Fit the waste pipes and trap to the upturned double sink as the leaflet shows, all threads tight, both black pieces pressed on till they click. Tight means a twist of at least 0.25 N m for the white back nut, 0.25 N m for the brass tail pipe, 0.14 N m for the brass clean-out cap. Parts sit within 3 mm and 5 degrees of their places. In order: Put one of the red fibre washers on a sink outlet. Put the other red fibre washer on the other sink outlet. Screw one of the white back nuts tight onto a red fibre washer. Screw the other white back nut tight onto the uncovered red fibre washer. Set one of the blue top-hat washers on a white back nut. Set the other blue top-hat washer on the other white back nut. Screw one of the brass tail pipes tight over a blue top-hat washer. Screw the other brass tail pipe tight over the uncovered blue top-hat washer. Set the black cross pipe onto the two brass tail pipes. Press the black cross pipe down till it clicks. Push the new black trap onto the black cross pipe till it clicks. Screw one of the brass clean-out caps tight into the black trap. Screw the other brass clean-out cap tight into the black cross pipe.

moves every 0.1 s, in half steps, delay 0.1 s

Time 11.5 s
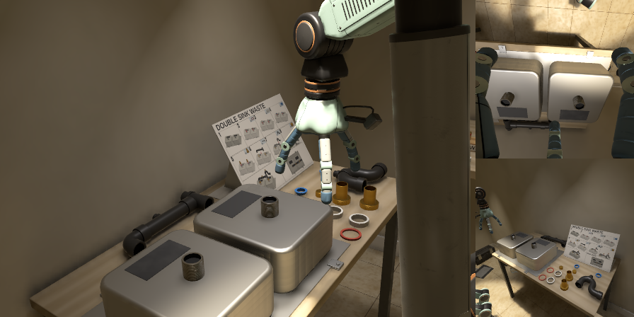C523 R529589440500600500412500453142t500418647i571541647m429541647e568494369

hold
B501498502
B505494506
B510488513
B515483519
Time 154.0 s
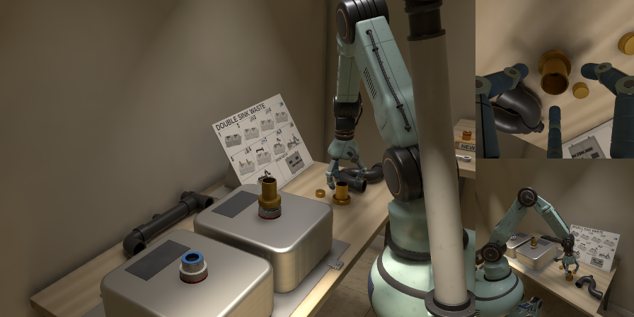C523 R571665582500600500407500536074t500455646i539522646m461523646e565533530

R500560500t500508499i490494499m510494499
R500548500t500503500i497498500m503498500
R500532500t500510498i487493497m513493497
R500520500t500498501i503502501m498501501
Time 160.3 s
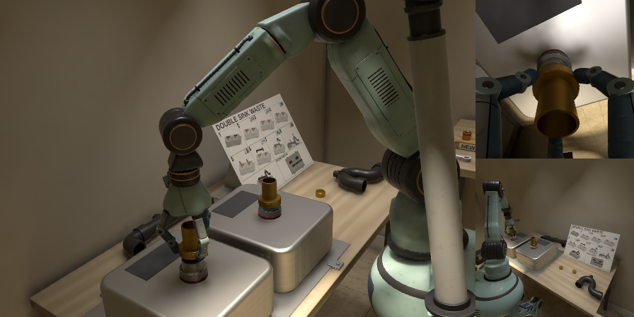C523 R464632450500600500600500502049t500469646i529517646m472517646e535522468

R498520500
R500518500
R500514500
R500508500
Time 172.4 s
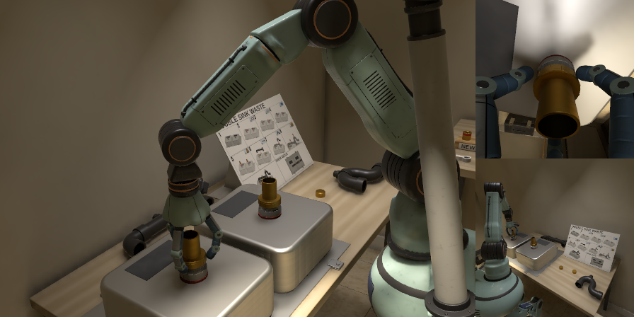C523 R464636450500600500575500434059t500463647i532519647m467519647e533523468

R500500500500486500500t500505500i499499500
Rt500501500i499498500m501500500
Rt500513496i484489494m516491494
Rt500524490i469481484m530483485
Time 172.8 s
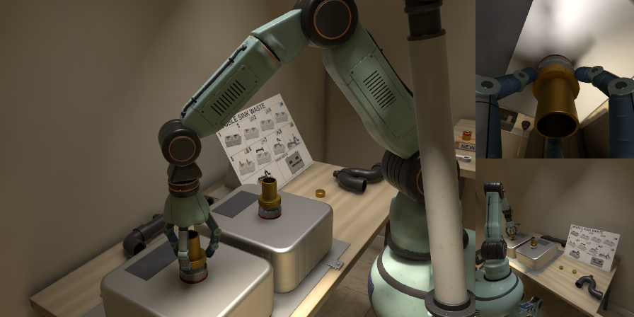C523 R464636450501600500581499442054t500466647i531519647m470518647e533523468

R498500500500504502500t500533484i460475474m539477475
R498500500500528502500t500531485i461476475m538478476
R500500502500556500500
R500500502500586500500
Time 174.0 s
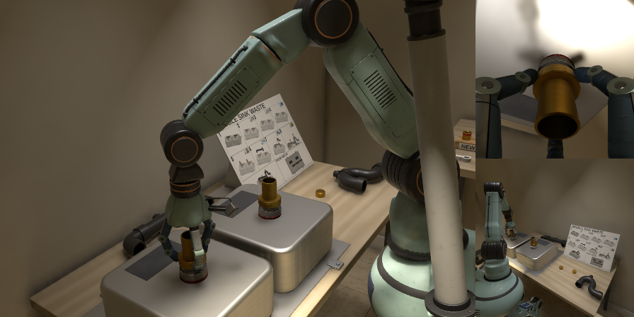C523 R465637450500600500422500438049t500469646i530517646m473517646e533523468

R502500500500618498500
R502500500500616498500
R502500500500618500500
R502500500500618500500
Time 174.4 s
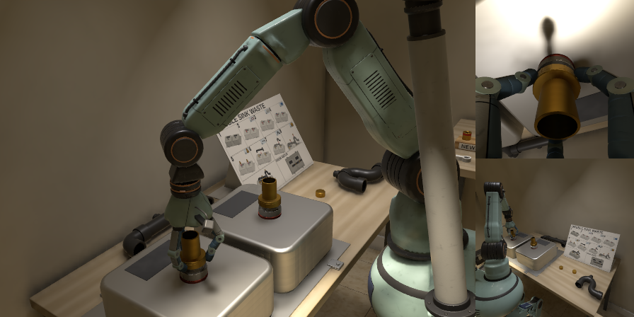C523 R465637450500600500402500522049t500469646i530517646m473517646e533523468

R502500500500618500500
R500500498500618500500i459479476m535477477
R500500498500618500500
R500500500498618500500
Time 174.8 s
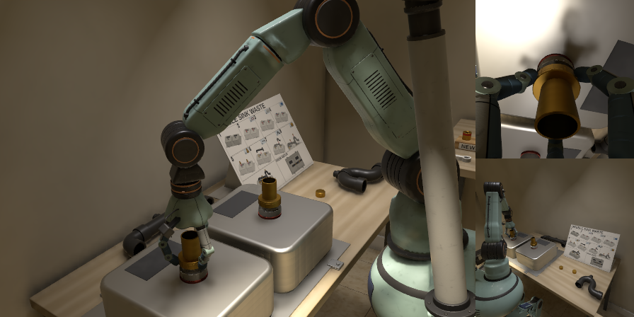C523 R465637450500600500456500590049t500469646i530517646m473517646e533523467

R500500500498614500500
R500500500500592500500
R500500500500564500500t500523491i467483484m528482485
R500500500500536500500t500508498i488494497m511493497
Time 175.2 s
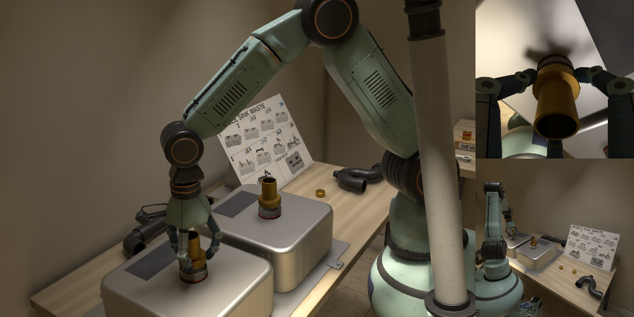C523 R465637449500600500524500597049t500468646i530518646m472517646e533523467

Rt500499500i501500500m499500500
R502500500498498500500t500497500i503501500m498502500
R502502500498488500500t500496500i504503500m496502500
R502500500500462500500t500492500i506504500m493504500
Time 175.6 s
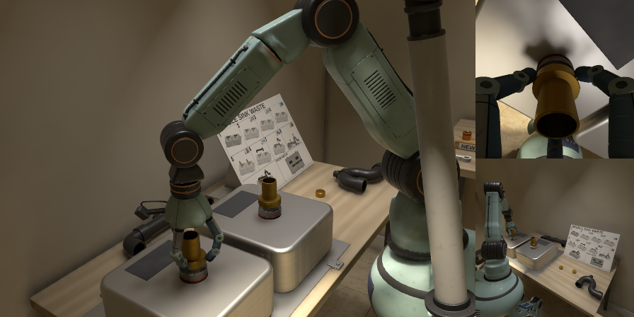C523 R465637449500600500538500592054t500466646i532518647m471518646e533523468

R500498500502432500500t500492500
R500498500500412500500t500495500i502501500
R502500502500400500500m498501500
R502500502500392500500
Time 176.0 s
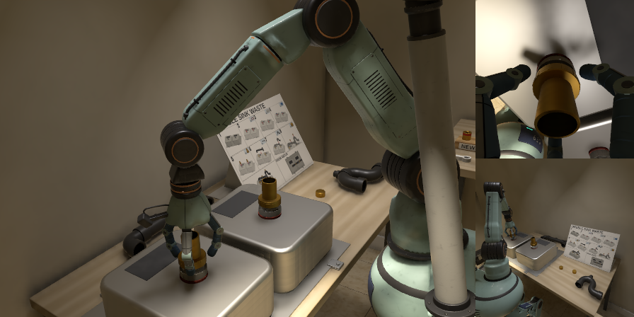C523 R465637450500600500484500599068t500458646i537522647m464521646e533523468

R500500502500390500500
R500500502500392500500
R500500502500394500500
R500500502500392500500
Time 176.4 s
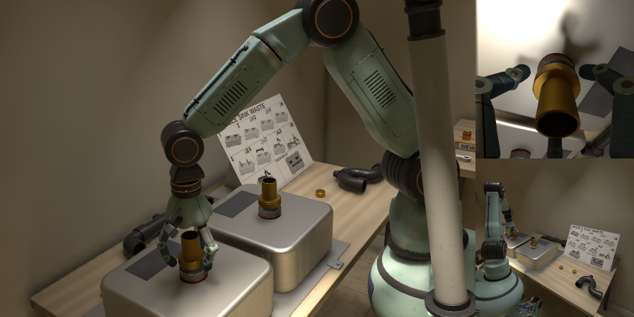C523 R465637450500600500423500564068t500458646i537521647m464521646e533523468

R500500502500392500500
R498500502500392500500
R498500502500394502500
R498500502500392502500
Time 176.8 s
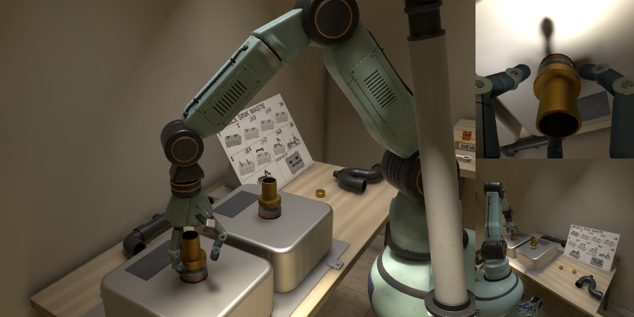C523 R465637450500600500401500487068t500458646i537521647m464521646e533523468

R498500502502392500500
R498500500502390500500
R498500500500394500500
R498500500500392500500
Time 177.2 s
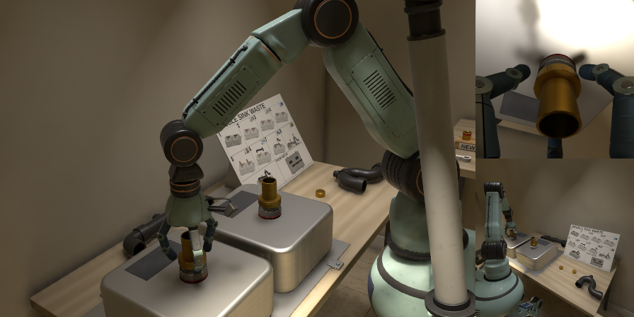C523 R464637451500600500451500413068t500458646i537521647m464521646e533523468

R498500500500394500500
R498500498500392500500
R498500498502390500500
R500500498502392500500
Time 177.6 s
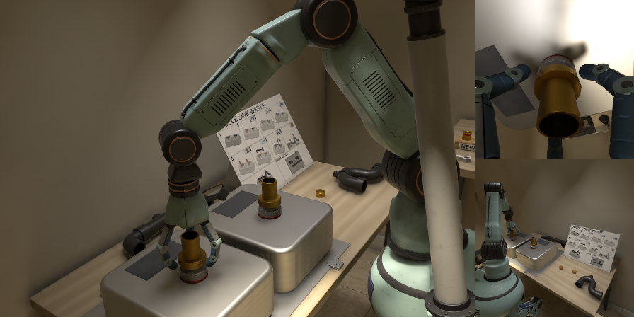C523 R464637450500600500520500402068t500458646i537521647m464521646e533523468

R500500498500394500500t500505500i495497499m504497500
R500500498500406500500
R500500498500420502500i496497500
R500500498500442500500t500505500i496498500m504498500
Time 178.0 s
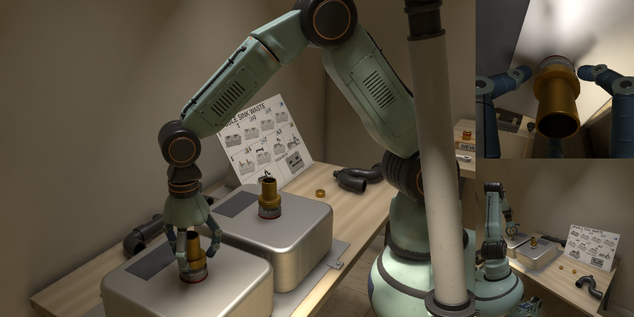C523 R464637450500600500587500451060t500462646i533519646m467519646e533523467

R500500500500470500500i496498500m504498500
R500500500500486500500t500504500i501500500
R500500500t500504500m499500500
Rt500501500i499498500m501500500
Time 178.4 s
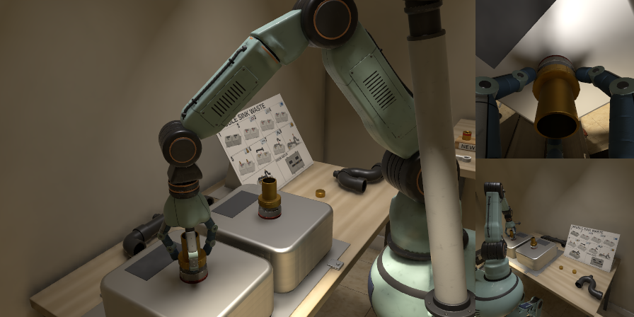C523 R464637450500600500596500471055t500465646i532520647m469518646e533523467

Rt500512496i482489494m516491494
R500500500500506500500t500523491i468481485m531482485
R500502500500528500500t500531485i460477476m539478476
R500502500500556500500m538479477
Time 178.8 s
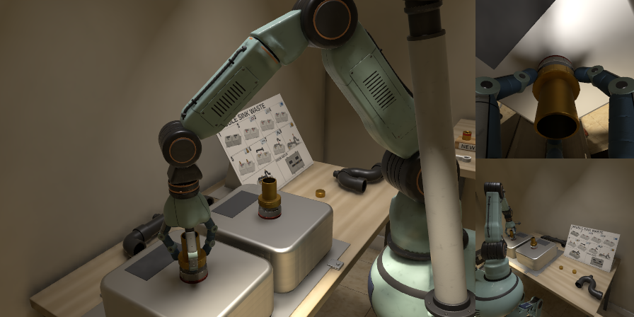C523 R464637450500600500592500462050t500468646i531517646m472517646e532523467

R500500502500582500500i461479477m536479478
R500500502500602500500i460480477m536478478
R500500502500610500500
R502500502500612500500
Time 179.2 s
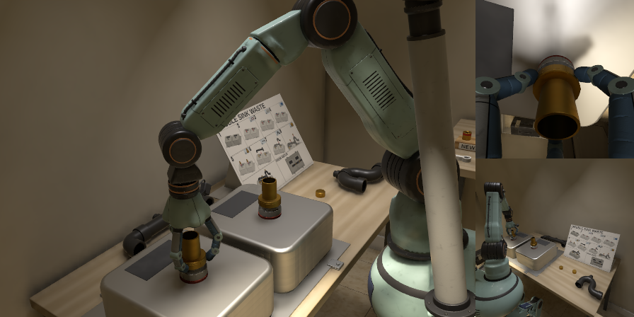C523 R464637450500600500544500410050t500469645i530517646m472517646e532523467

R502500502500612500500
R502500502500614500500
R502500502500614500500
R502500502500614500500
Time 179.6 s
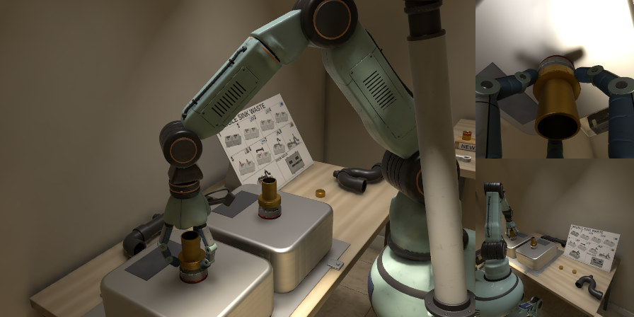C523 R464637450500600500461500408050t500469645i530518646m472517646e533523468

R502500502500612500500
R502500502500612500500
R502500500500612500500
R502500500500612500500t500528487i459480476m535477478
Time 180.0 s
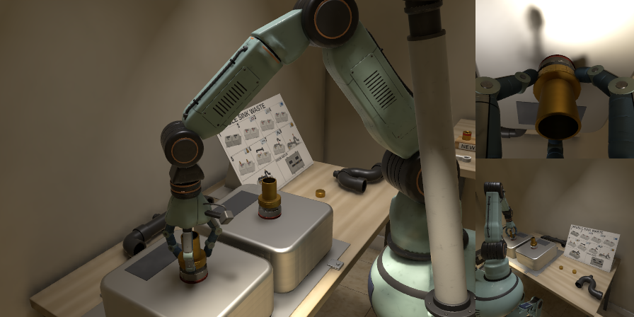C523 R465637450500600500405500468050t500469645i531518646m472517646e533523468

R502502500500614500500
R500502500500610500500
R500500500498612500500
R500500500498614500500
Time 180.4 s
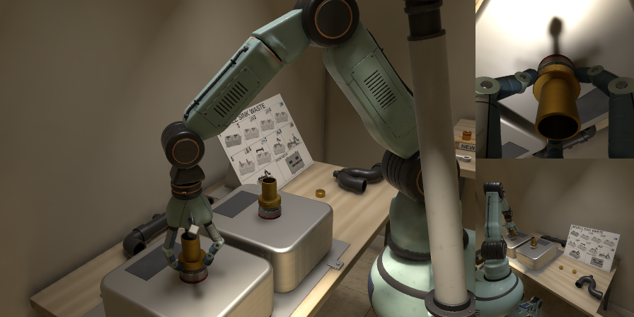C523 R465637450500600500409500541050t500469645i530518646m472517646e533523468

R500500500500612498500
R500500500500612498500
R500500500500614500500
R500500500500608500500
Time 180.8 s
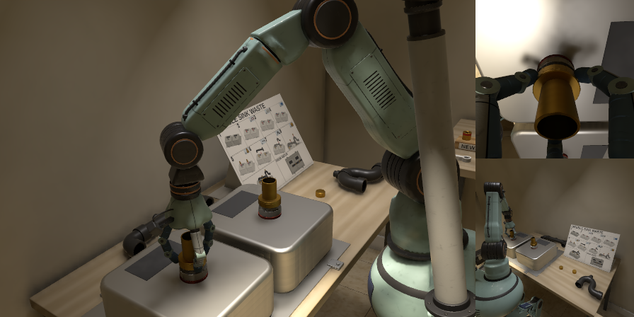C523 R465637449500600500472500596050t500469645i530518646m472517646e533523467

R500500500500598500500i459481476
R500500502500584500500
R500500502498570500500
R500500502498558500500i457485476m533475478
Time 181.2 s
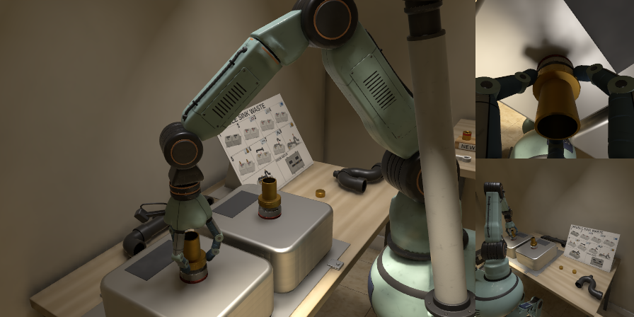C523 R465637449500600500545500590049t500469645i532513646m475521645e533523467

R500500500500544500500i455489476m531471478
R500500500500532500500i454493476m529468478
R502500502500518500500i453494476m528466478
Ri453495476m527465478
